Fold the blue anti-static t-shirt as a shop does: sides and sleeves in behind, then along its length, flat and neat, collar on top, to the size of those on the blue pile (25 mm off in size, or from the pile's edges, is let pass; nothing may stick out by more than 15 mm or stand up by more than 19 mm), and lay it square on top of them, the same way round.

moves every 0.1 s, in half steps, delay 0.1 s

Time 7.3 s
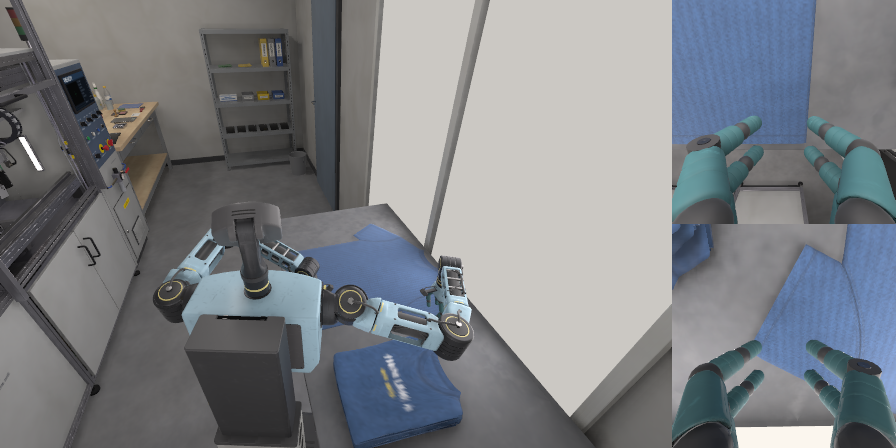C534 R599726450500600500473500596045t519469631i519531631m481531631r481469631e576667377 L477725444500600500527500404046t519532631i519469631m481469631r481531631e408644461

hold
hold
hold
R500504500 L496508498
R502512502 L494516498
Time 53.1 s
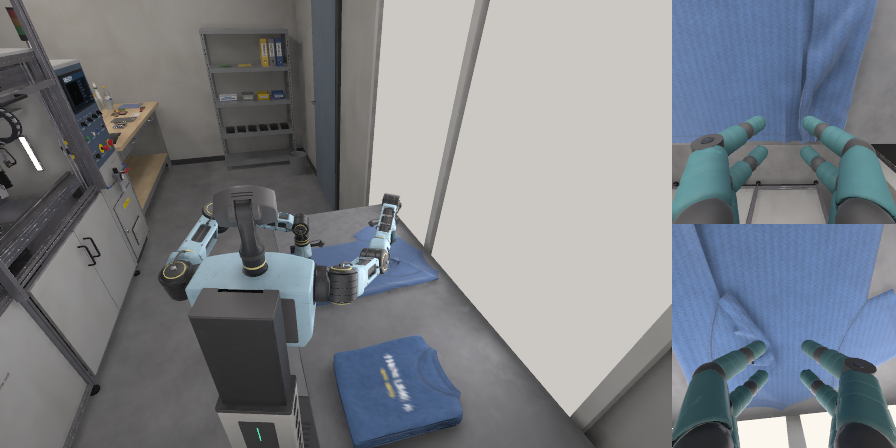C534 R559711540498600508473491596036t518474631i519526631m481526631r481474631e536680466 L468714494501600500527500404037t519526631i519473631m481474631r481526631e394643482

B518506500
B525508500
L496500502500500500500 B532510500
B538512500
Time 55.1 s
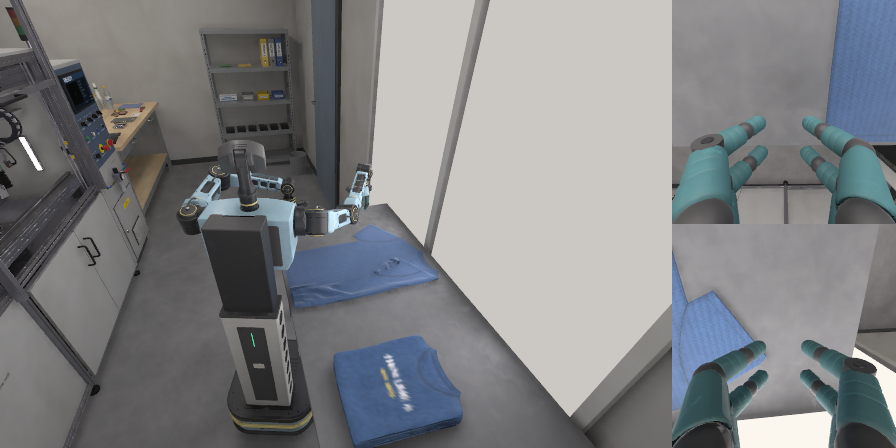C534 R536711622498600508473491596036t518474631i519526631m481526631r481474631e514680548 L445714576500600500527500404037t519526631i519473631m481474631r481526631e371643563

hold
hold
hold
hold
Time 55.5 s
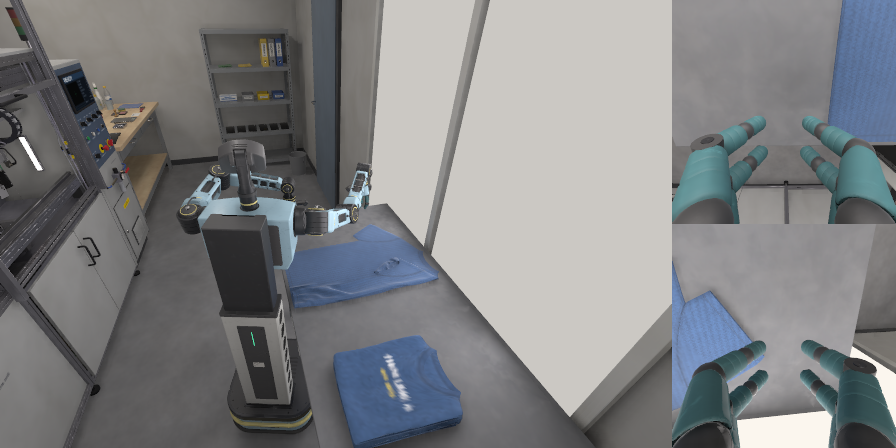C534 R536711622498600509473491596036t518474631i519526631m481526631r481474631e513680549 L445714577500600500527500404037t519526631i519473631m481474631r481526631e371643564

hold
hold
hold
hold
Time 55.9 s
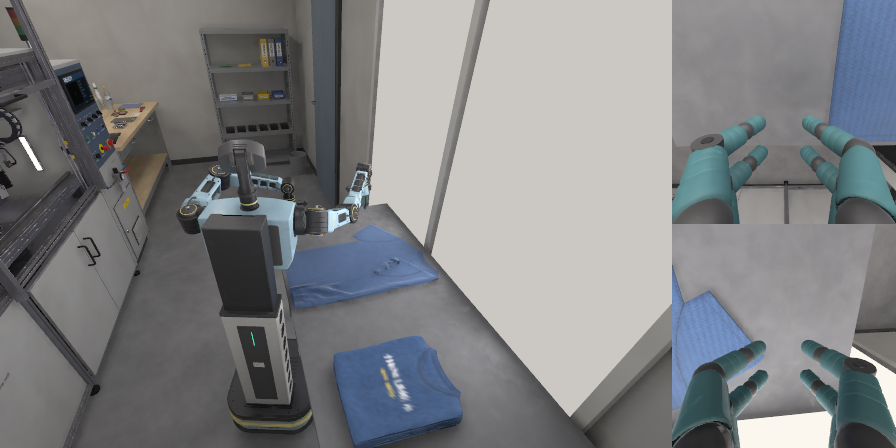C534 R536711623498600508473491596036t518474631i519526631m481526631r481474631e513680549 L445714577500600500527500404037t519526631i519473631m481474631r481526631e370643564

hold
R506502490t500503500i500497500m500497500r500503500 L497500484t500497500i500503500m500503500r500497500
R515504483498500500500i500494499m500494499r500506499 L495500470t500496500i500504500m500504500r500496500
R523508475496500498500t500512497i500480494m500480494r500519494 L494502456t500497499i500505499m500505499r500495499
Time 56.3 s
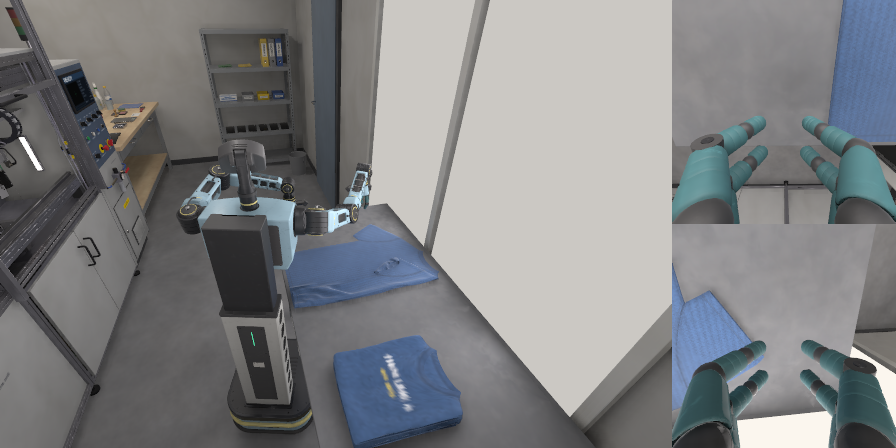C534 R536711623498600508473491596035t518475631i519525631m481526631r481475631e513680549 L445714576500600500527500404036t519526631i519474631m481474631r481526631e370643564

R527512471496500498500t500503500i500494499m500494499r500506499 L493506448t500488496i500518494m500518494r500482494
R530518468496500498500t500512496i500483494m500483494r500517494 L491510444t500496499i500506499m500506499r500495499
R532522468494500498500t500496502i500509503m500508503r500492503 L491514442t500490498i500514496m500514496r500486496
R530524468494500498500 L491520442t500506502i500492503m500492503r500508503
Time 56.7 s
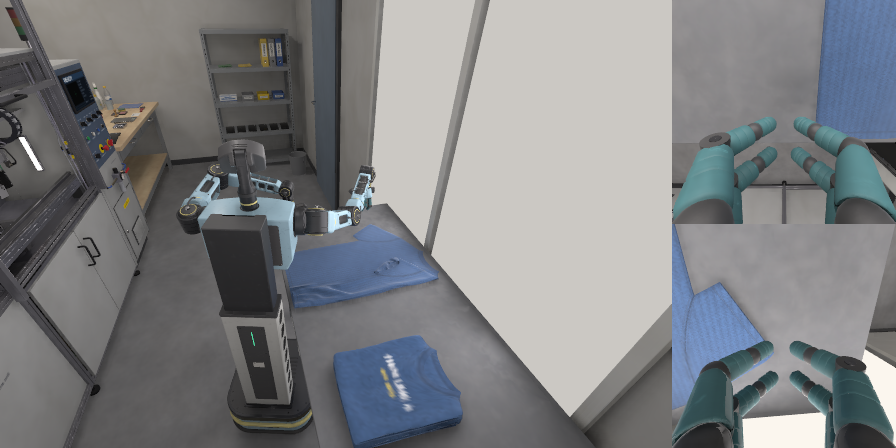C534 R541714618498600506473494596013t518483629i519512628m481512628r481487628e516682546 L444715568500600500527500404014t519517629i519486628m481486628r481514628e369642564

R528528469494500498500 L493524442t500506502m500491503
R528530469494500498500 L491526442
R526532469494500498500 L491528444
R523532471 L494530450
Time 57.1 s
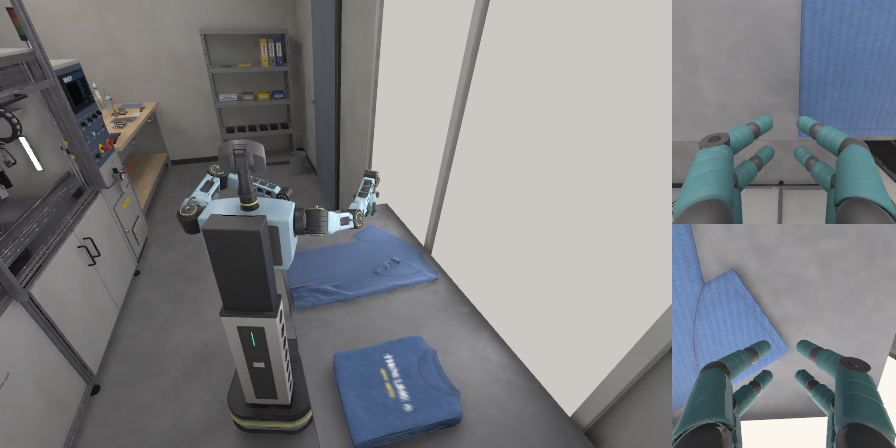C534 R547719613499600502473497596026t518479631i519521631m481521631r481479631e518684543 L443719559500600500527500404025t519521631i519480631m481480631r481520630e369643564

R521534473498500498500m500501500 L494532454
R517536475498500498500 L494534460
R513536479 L494536464
R509532482 L495536472
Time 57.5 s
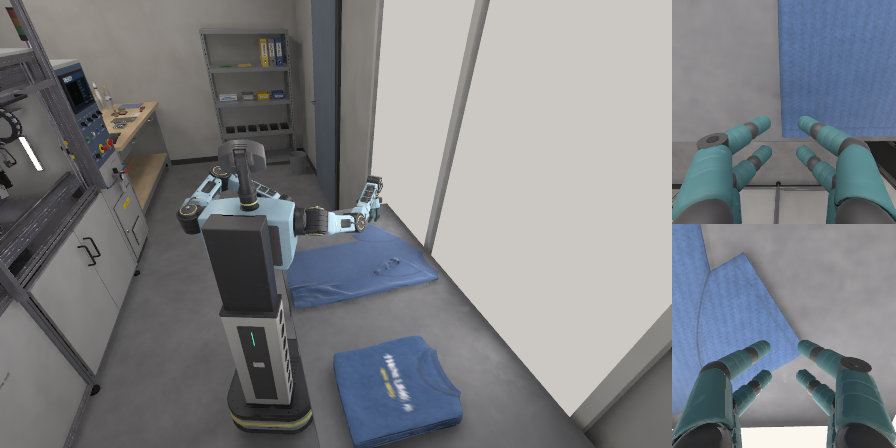C534 R551725609500600500473500596027t518478631i519522631m481522631r481479631e520687540 L442725550500600500527500404027t519522631i519478631m481479631r481522631e371644564

R507526486 L495532478
R504518490 L497522484
hold
hold
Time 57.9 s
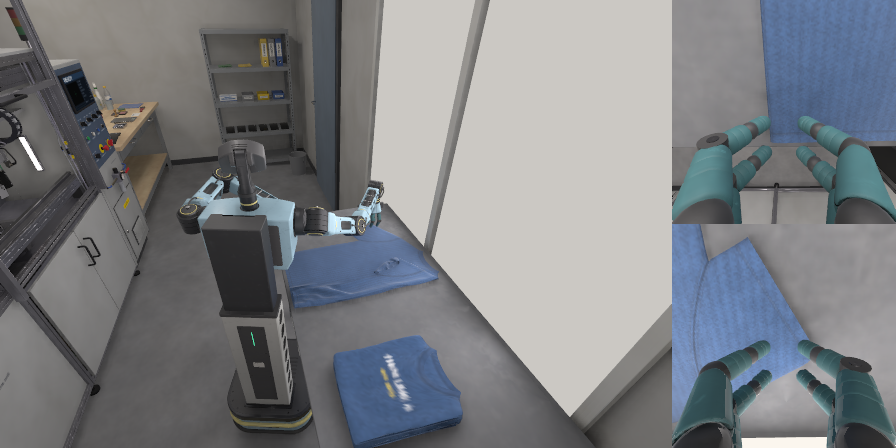C534 R553731606500600500473500596027t518478631i519522631m481522631r481479631e521690538 L442730547500600500527500404027t519522631i519478631m481479631r481522631e373647564

hold
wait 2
R498502498 L498504498
R498508498 L498510498
R498516500 L498518498
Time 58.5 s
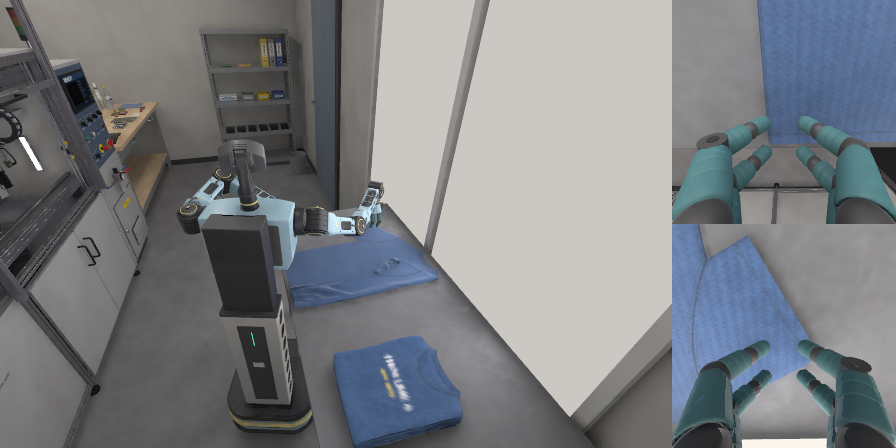C534 R553731606500600500473500596027t518478631i519522631m481522631r481479631e521690537 L442731546500600500527500404027t519522631i519478631m481479631r481522631e373647564

R500520502 L498520498
R500522502 L498522498
R500520502 L498522498
R498520500 L498522498
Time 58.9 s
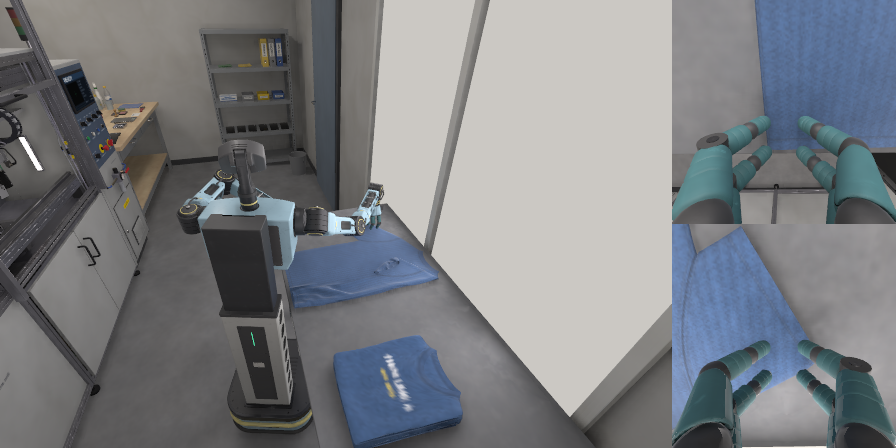C534 R553735607500600500473500596027t518478631i519522631m481522631r481479631e520690538 L442735546500600500527500404027t519522631i519478631m481479631r481522631e374649565

R498516500 L498518496
hold
hold
hold
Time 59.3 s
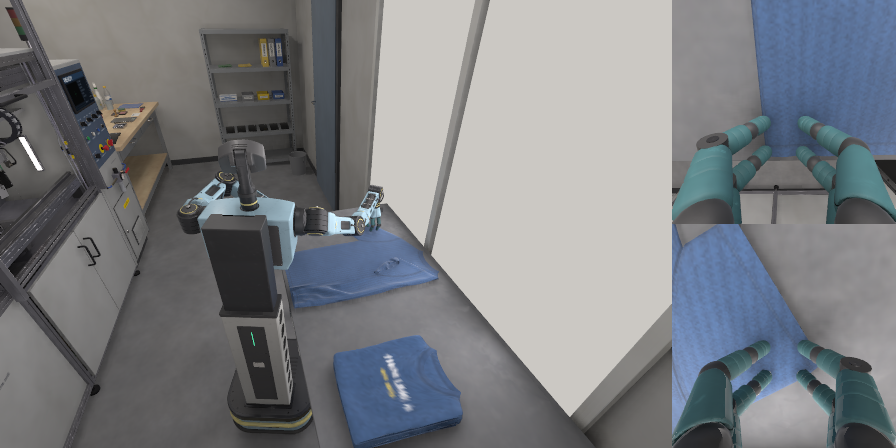C534 R553738607500600500473500596027t518478631i519522631m481522631r481478631e520690538 L441738546500600500527500404027t519522631i519478631m481479631r481521631e374651565

Lm500499500
Rr500499500 Lr500501501
hold
R498502498t500505500i500495500m500495500r500504500 Lt500496501i500505500m500505500r500496501
R500502496 L500504496
R500502492t500505500m500495500r500504500 L502504494t500495500m500505500r500495500
R502502490t500505500i500496500m500495500r500504500 L502504492t500494500i500505500m500505500r500495500
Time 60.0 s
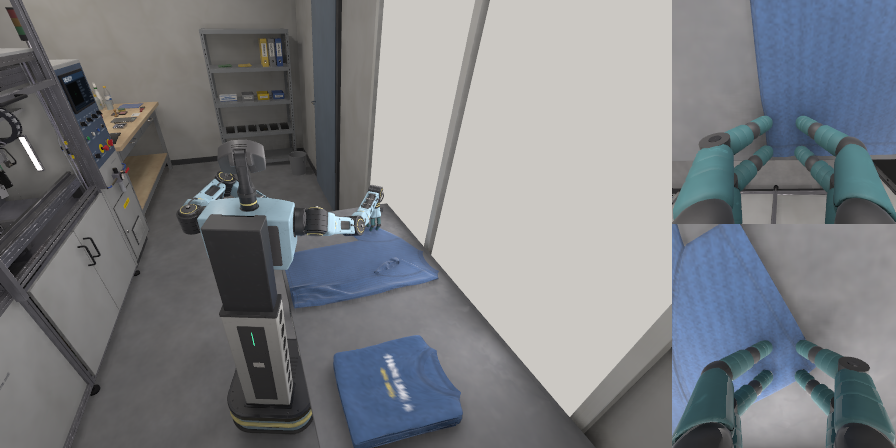C534 R553738607500600500473500596021t518481631i519519631m481519631r481481631e520690538 L442738546500600500527500404021t519519631i519481631m481481631r481519631e374651565

R502502490t500505500i500496500m500495500r500504500 L502504492t500494500i500505500m500505500r500495500
R502502490t500505500i500496500m500495500r500504500 L500504490t500495500i500505500m500505500r500496500
R502502490t500505500i500496500m500495500r500504500 L500504490t500495500i500505500m500505500r500496500
R502502490t500505500i500496500m500495500r500504500 L500504490t500495500i500505500m500506500r500496500
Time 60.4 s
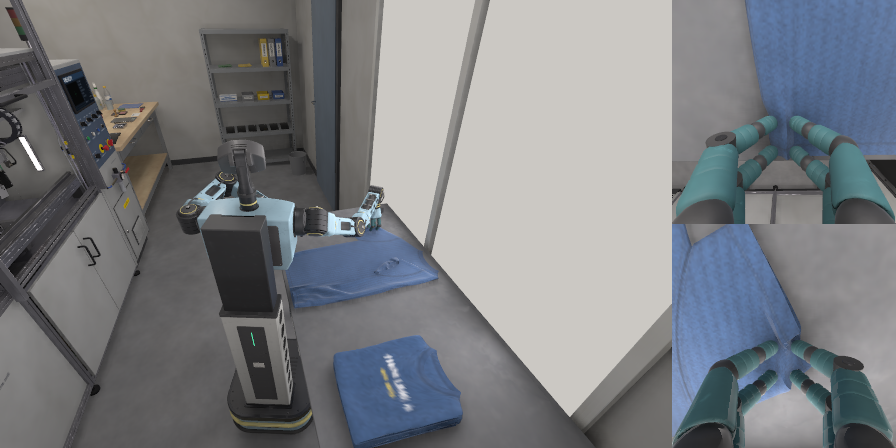C534 R554738606500600500473500596011t518487631i519515631m481513631r481486631e521691537 L442738544500600500527500404010t519512631i519486631m481486631r481513631e375651564

R500502490t500505500i500496500m500495500 L500504492t500495500i500505500m500506500r500496501
R500502492t500505500i500496501m500495500r500504501 L500504494t500495500i500506500m500506500r500497501
Rt500505500i500496501m500495500 Lt500495500i500506500m500506500r500496501
Rt500505500i500495500m500495500r500504500 Lt500495500i500507499m500507499r500495500
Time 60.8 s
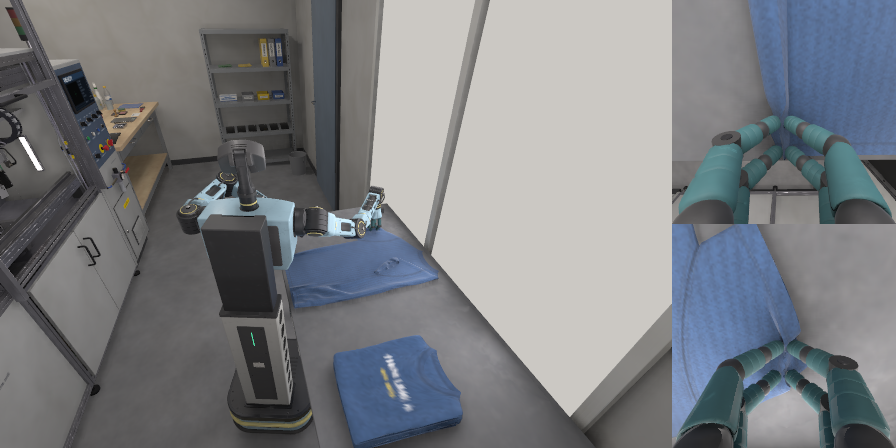C534 R554738604500600500473500596001t518493631i519511631m481508631r481489631e521692536 L442737543501600500527500404002t519507631i519489632m481491632r481509631e376651564

Rt500506500i500494500m500494500r500506500 Lt500499500i500503499m500503499r500494500
Rt500502499i500498499m500493499r500507499 Lt500495498i500508497m500507497r500495498
Rm500493499 Lt500484492i500525487m500525487r500478488
Rt500512494i500484493m500484492r500515493 Lt500475484i500538474m500538473r500466475
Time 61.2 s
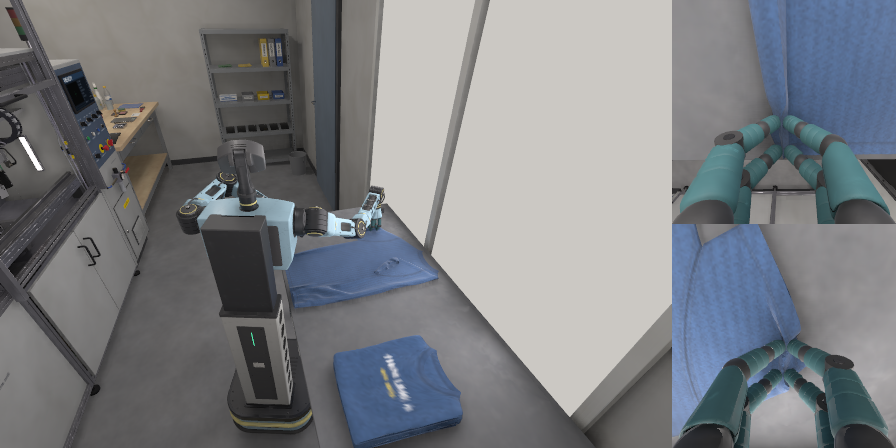C534 R554737604500600500473500596001t518494633i519511632m481507633r481490633e521692536 L442737543500600500527500404000t519506632i519490633m481491633r481507632e376651564

Rt500522488i500469483m500469480r500530482 Lt500470479i500544465m500544464r500460466
Rt500531480i500458469m500459466r500541468 Lm500543465r500460467
Rt500532479i500457467m500458464r500542466 Li500543466
Ri500458467
hold
Rt500531478
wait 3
R498498496 L498500498
R500492492 L498496496
R502484490 L500490496
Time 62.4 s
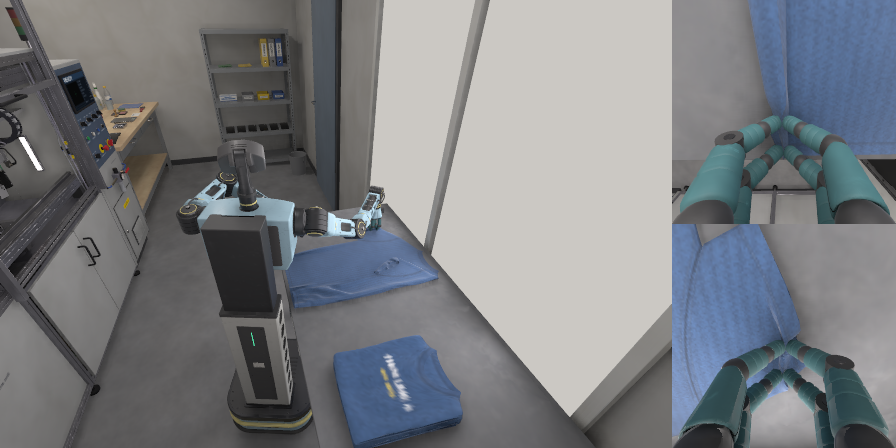C534 R554737604500600500473500596000t518494632i519510632m481506633r481491632e521692535 L442737543500600500527500404000t519505632i519490632m481492632r481507631e376651564

R501476488 L500484494
R499472486 L498480492e504486498
R499472486 L498480492
R499474488 L498482494
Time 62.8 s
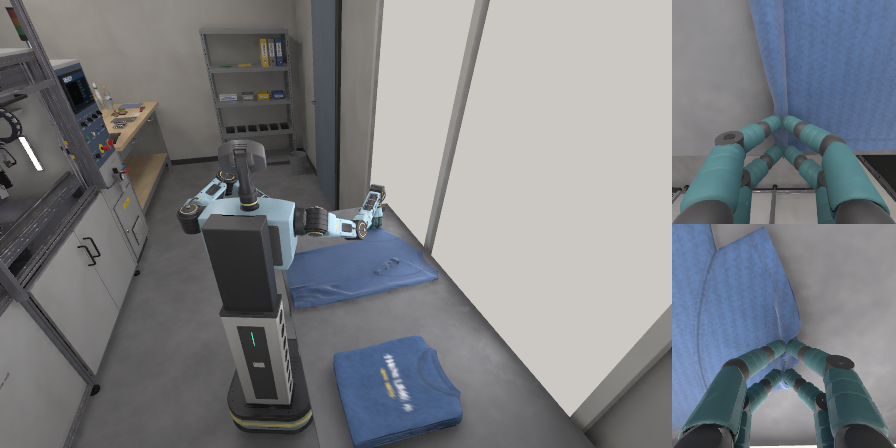C534 R555734602500600500473500596000t518494632i519510632m481506633r481491632e522693534 L443735542500600500527500404000t519505632i519490632m481492632r481507632e376649564

R500478490 L500486496
R500486492
L498496498
hold
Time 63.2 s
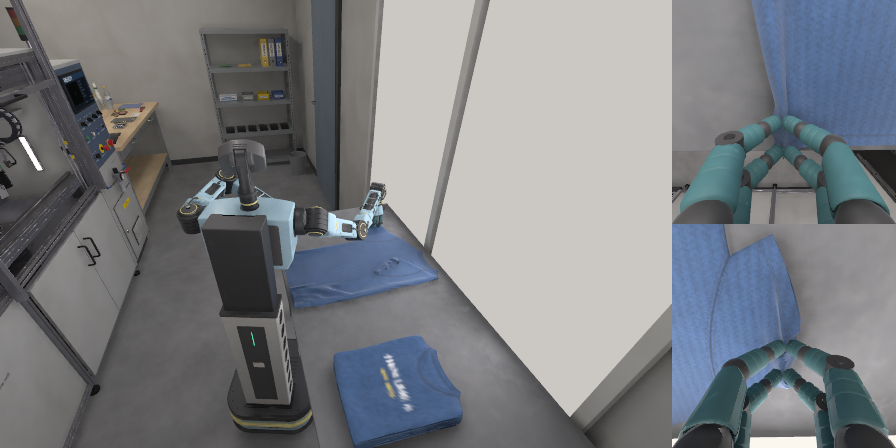C534 R555730601500600500473500596000t518494632i519510632m481506633r481491632e523692533 L443733542500600500527500404000t519505632i519490632m481492632r481507632e376648564

L498498498
R498498498
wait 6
R498496496
R499486488 L498498496
R503476478 L498496496
R506464468 L500494494
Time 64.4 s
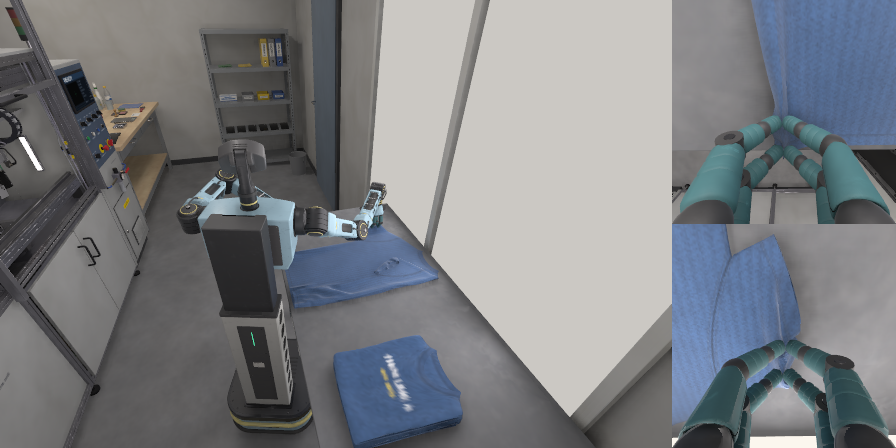C534 R555730601500600500473500596000t518494632i519510632m481506633r481491632e523692533 L443732542500600500527500404000t519505632i519490632m481492632r481507632e376647564

R508458462 L500492494
R510450457e531494470 L500492494
R510446455e550478455 L500492492
R510444451e565462445 L500490492
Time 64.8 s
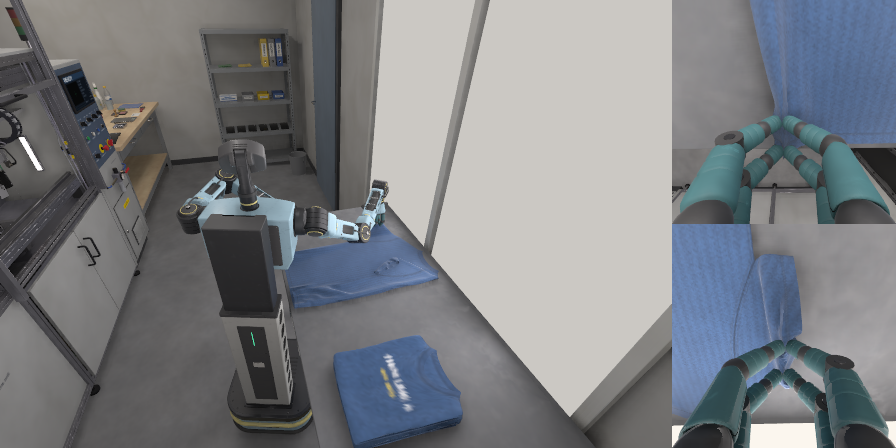C534 R557723595500600501473500596000t518494632i519510632m481506633r481491632e526693529 L443731541500600500527500404000t519505632i519490632m481492632r481507632e376647564

R510442449e567450441 L500490492
R509442447e559448443 L500490492
R510442449e549450447 L500492494
R510446451e542452454 L500492494
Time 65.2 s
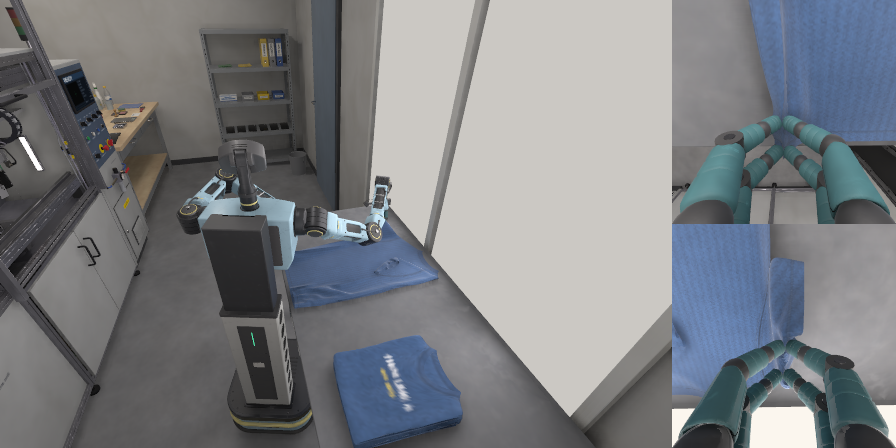C534 R559713587501600500473500596000t518494632i519510632m481506633r481491632e537686518 L443730540500600500527500404000t519505632i519490632m481492632r481507632e376646564

R510450455e534456458 L500492494
R508456462e526460465 L500492494
R506462468e519468473 L500494494
R503474478e511478485
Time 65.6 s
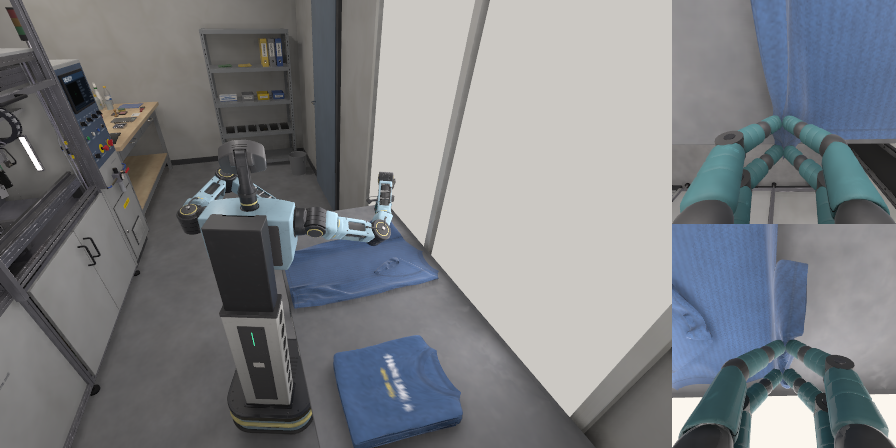C534 R561705579501600500473500596000t518494632i519510632m481506633r481491632e544679510 L444728539500600500527500404000t519505632i519490632m481492632r481507632e376646564

hold
hold
hold
L498498498
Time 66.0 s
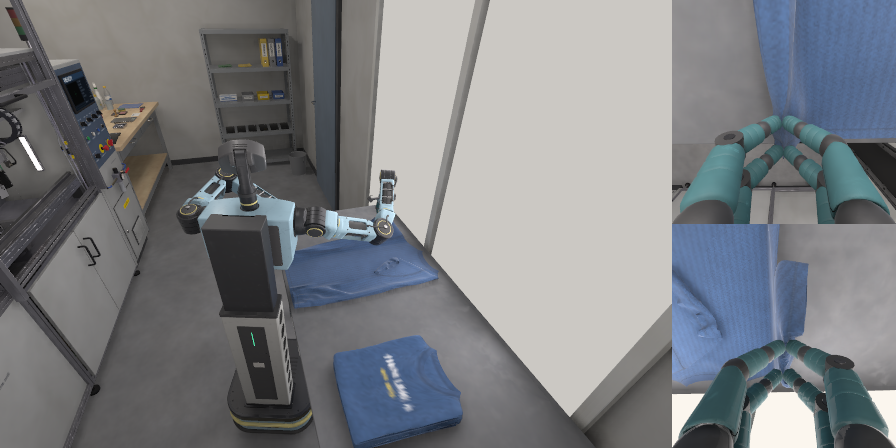C534 R561702577500600500473500596000t518494632i519510632m481506633r481491632e545676508 L444728539500600500527500404000t519505632i519490632m481492632r481507632e377645564

hold
hold
hold
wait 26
B496499500
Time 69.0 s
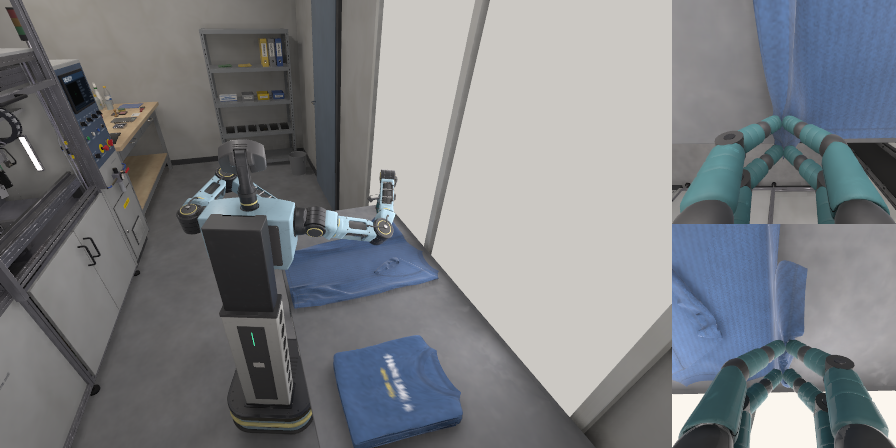C534 R561702577500600500473500596000t518494632i519510632m481506633r481491632e545676508 L444728539500600500527500404000t519505632i519490632m481492632r481507632e377645564

B484495500
B469490500
B458486500
B455485500
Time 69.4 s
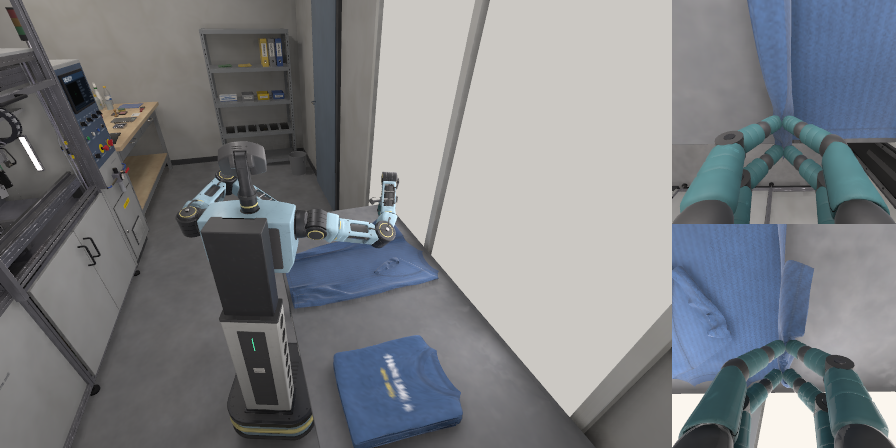C534 R564702569500600499473501596000t518494632i519510632m481506633r481491632e547676501 L446728531500600499527499404000t519505632i519490632m481492632r481507632e379645557

B460487500
B472491500
B488496500
hold
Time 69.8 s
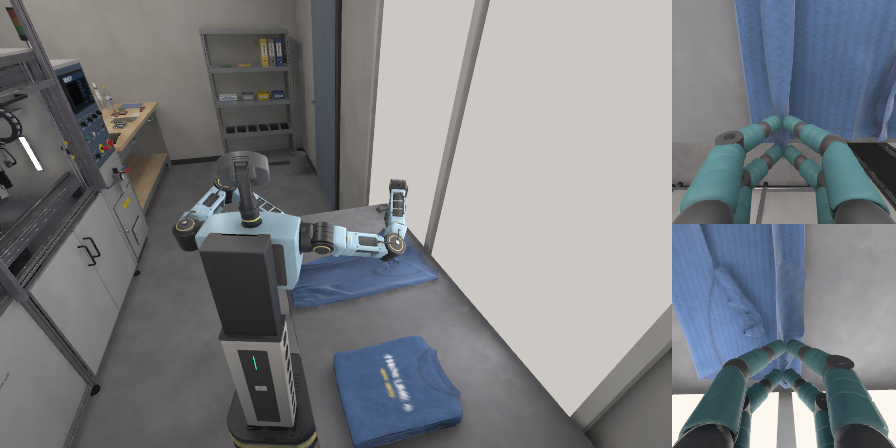C534 R569702551500600501473499596000t518494632i519510632m481506633r481491632e552676484 L451727513500600501527501404000t519505632i519490632m481492632r481507632e383645540

hold
hold
hold
hold
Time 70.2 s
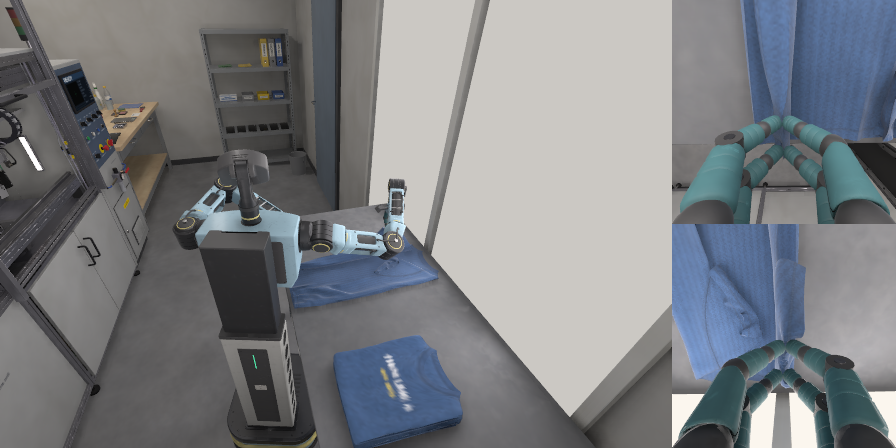C534 R568702553500600500473500596000t518494632i519510632m481506633r481491632e552676484 L451728516500600500527500404000t519505632i519490632m481492632r481507632e383645540

R498498496
hold
hold
hold
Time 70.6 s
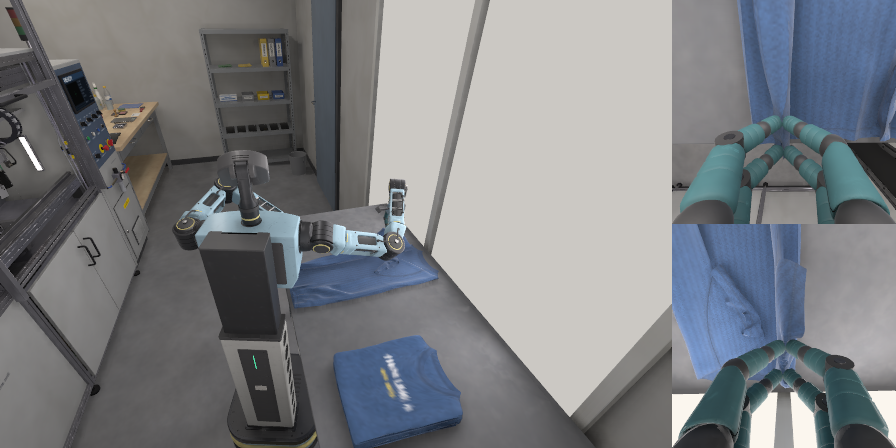C534 R568702553500600500473500596000t518494632i519510632m481506633r481491632e552676484 L451728515500600500527500404000t519505632i519490632m481492632r481507632e384645540

hold
hold
hold
hold
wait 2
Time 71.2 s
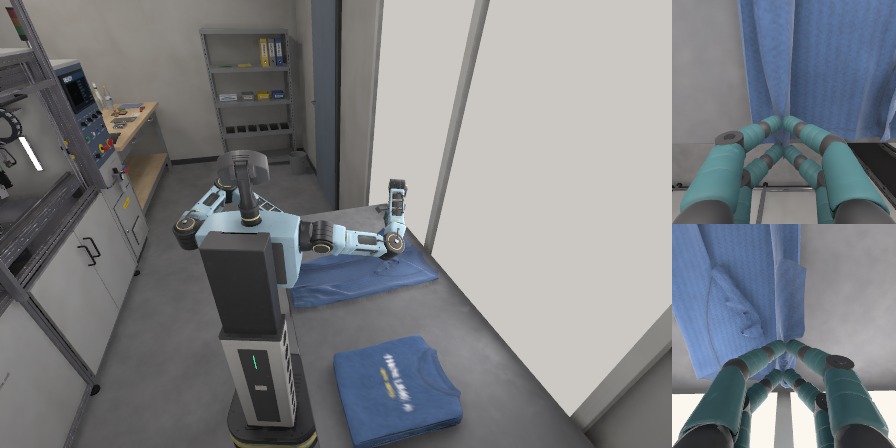C534 R568702553500600500473500596000t518494632i519510632m481506633r481491632e552676484 L451728515500600500527500404000t519505632i519490632m481492632r481507632e384645540

hold
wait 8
R501506488502500500500 L498500496
R503510478506500502500e508496466 L500502494502500500500
R507516470508500502500e510496449 L500504492
